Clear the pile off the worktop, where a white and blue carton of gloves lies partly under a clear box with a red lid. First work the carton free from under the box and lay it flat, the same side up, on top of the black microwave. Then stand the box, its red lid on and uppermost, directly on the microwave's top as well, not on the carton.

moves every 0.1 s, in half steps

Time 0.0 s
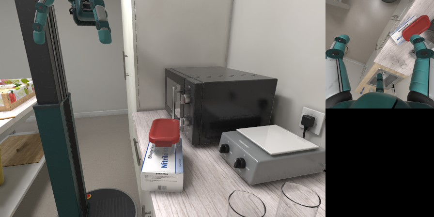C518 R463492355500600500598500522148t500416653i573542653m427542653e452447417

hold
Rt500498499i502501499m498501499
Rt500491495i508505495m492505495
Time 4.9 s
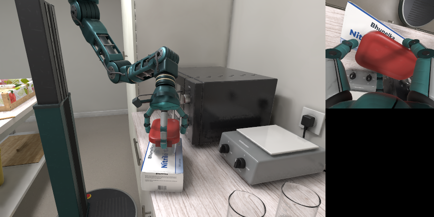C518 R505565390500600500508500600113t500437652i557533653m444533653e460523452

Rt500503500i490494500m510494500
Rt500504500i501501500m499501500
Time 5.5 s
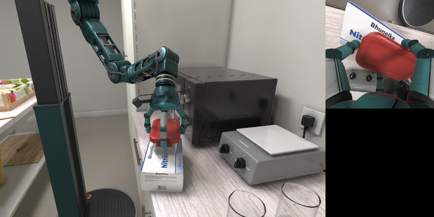C518 R505565390500600500508500600108t500439653i555532652m445532652e460523452

Rt500507500i484491500m516491500
hold
hold
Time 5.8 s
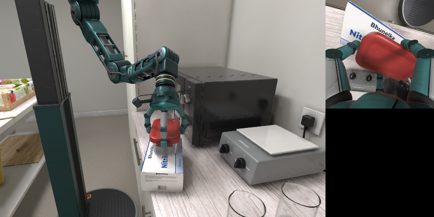C518 R505565390500600500508500600106t500442653i555532652m446531652e460523452

R500488500
R500468500
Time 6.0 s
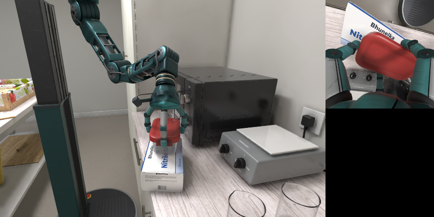C518 R505563390500600500508500600106t500442653i555532652m446531652e460522452

R500450500
R500444500m516491500
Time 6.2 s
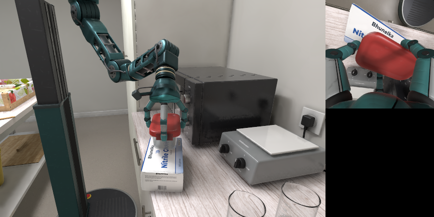C518 R505558390500600500508500600106t500442653i555532652m446531652e461521451

R500454500
hold
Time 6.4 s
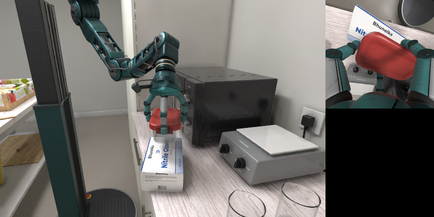C518 R506553390500600500508500600106t500442653i555532652m446531652e462520450

R498496502i485492500m515492500
Ri485492500m515492500
Ri484492500m515492500
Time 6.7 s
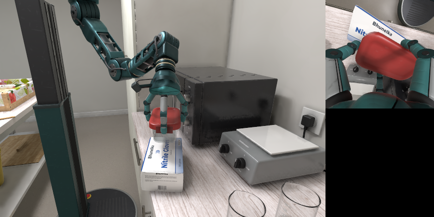C518 R505553390500600500508500600106t500442653i555532652m446531652e462520450

Ri484492500m516492500
R496502513500498500500i484492500m516492500
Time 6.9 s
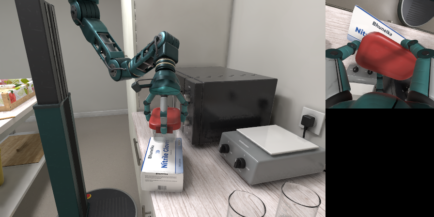C518 R505553390500600500508500600106t500442653i555532652m446531652e462520450

R493508538500492498500i484492500m516492500
R488514565502488498500i485492500m516492500
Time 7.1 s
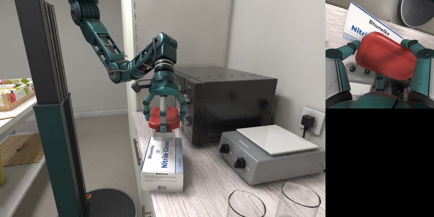C518 R505555395501600500504500600106t500442653i555532652m446531652e461523452

R483516584500484498500i484492500m516492500
R479516595499480496500i484492500m516492500
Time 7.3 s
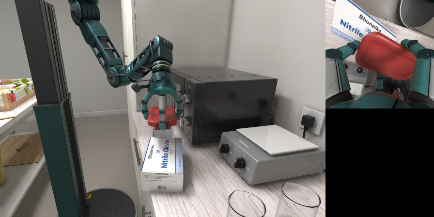C518 R503556404502600499498501600106t500442653i555532652m446531652e457528458

R474518600499478496500i484492500m516492500
R471520599502478498500i484492500m516492500
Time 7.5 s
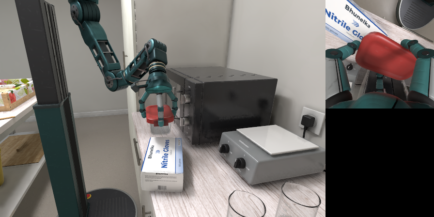C518 R500558415504600499490502599106t500442653i555532652m446531652e452534465

R471526597502478498500i484492500m516492500
R472536591502480500500i484492500m516492500
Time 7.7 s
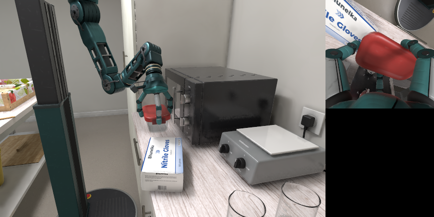C518 R497561425504600499482502598106t500442653i555532652m446531652e447539472

R475548586502486502500i484492500m516493500
R485554582501492504500i484493500m516493500
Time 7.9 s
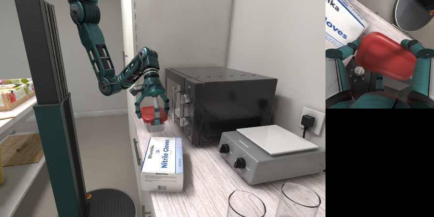C518 R495567434504600500478501597106t500442653i555532652m446531652e441542478

R496554580501498506500i484493500m516493500
R504550568501502506500i484493500m516493500
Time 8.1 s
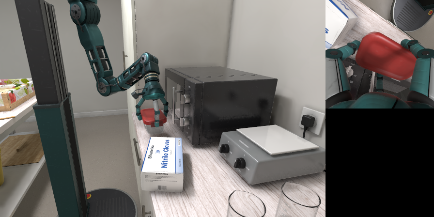C518 R495572442501600499477501597106t500442653i555532652m446531652e437544483

R503548550i484493500m516493500
R501544530502502502500i484493500m516493500
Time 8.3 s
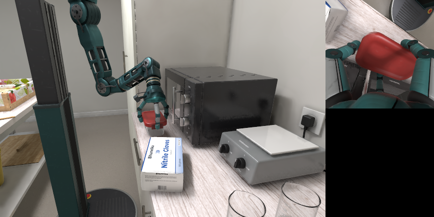C518 R495577447500600499478501598106t500442653i555532652m446531652e435545486

R499538514i484493500m516493500
R499524504i484493500m516493500
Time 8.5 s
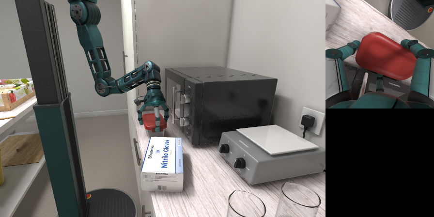C518 R495581448500600500479500598106t500442653i555532652m446531652e433546487

R498510500i484493500m516493500
Ri484493500m516493500
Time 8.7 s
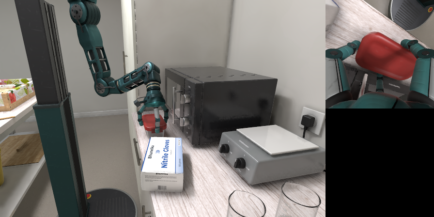C518 R495581448500600500479500598106t500442653i555532652m446531652e433546487

Ri484493500m516493500
Ri484493500m516493500
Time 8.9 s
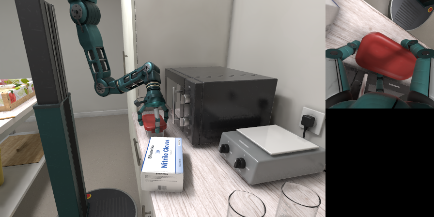C518 R495581448500600500479500598107t500442653i555532652m445532652e433546487

Rt500502500i492497500m508497500
Rt500499500i500500501m500500501
R500500500i501500500m499500500
R500498500t500498500i501501500m499501500
Rt500498500i501501500m499501500
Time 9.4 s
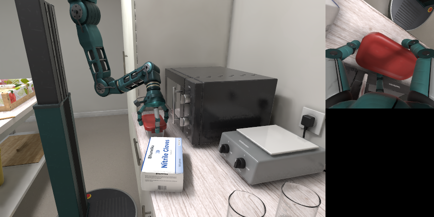C518 R495581448500600500479500598110t500440653i556533652m444533652e433546487

R502496500t500497500i502501500m498501500
R500484500t500490500i507504500m493504500
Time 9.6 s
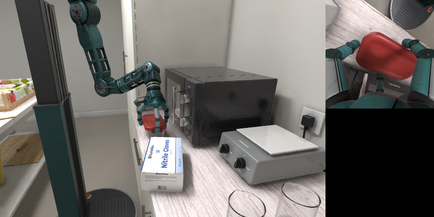C518 R495581448500600500478500598113t500438653i558533652m443533652e433546487

R500464500t500485500i511506500m489506500
R498440490498498500500t500481500i514508500m486508500
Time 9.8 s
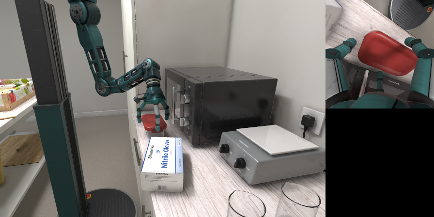C518 R495576448500600500478500598131t500428653i565537652m435537653e434545486

R497422474498494500500t500483498i515509497m485509497
R491420451500490500500t500482495i515509494m485509494
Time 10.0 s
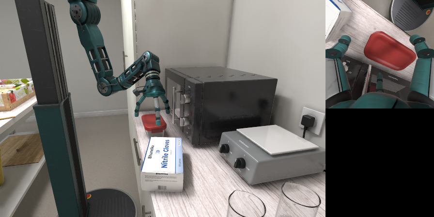C518 R495567444501600499476501597148t500417652i574543651m426543651e437545484

R478434427500486498500t500486493i512507493m488507493
R479456408498490498500t500488493
